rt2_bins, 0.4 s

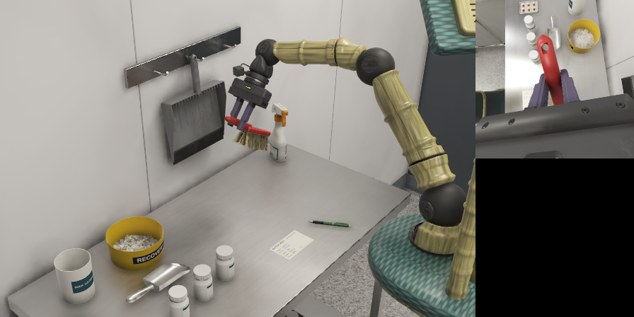R 647 106 387, 1 62 -78, 99 11 10, 22. Camera -372 1250 1181, 57 -64 -51, -75 -66 -1

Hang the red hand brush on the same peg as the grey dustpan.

0 174 104 161 141 118 36 255
